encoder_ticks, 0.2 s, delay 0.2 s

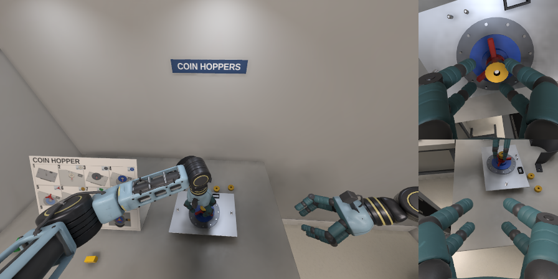R joints -46 41 52 130 112 -89 20, 287 -303 227, 20 76 -62, 97 -26 0, 38, tips 19 -27 131, 19 27 131, -19 27 131, -19 -27 131. L joints 61 16 -80 94 62 -93 140, 418 -8 97, 0 -1 -100, -41 -91 0, 34, tips 19 27 132, 19 -23 131, -19 -24 131, -19 24 131. Torso joints 813. Base. Camera 139 -13 665, 77 -8 -63, -11 -99 0
1520,2518,2638,3528,3318,1031,2279,38,19,-27,131,19,27,131,-19,27,131,-19,-27,131,2740,2225,1143,3113,2754,992,3645,34,19,27,132,19,-23,131,-19,-24,131,-19,24,131,813,0,0,2048

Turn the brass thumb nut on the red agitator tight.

1522,2521,2637,3522,3320,1030,2278,37,19,-26,131,19,27,131,-19,28,131,-19,-28,130,2730,2210,1122,3159,2744,977,3708,31,19,23,131,19,-24,131,-19,-25,131,-19,24,131,813,0,0,2048
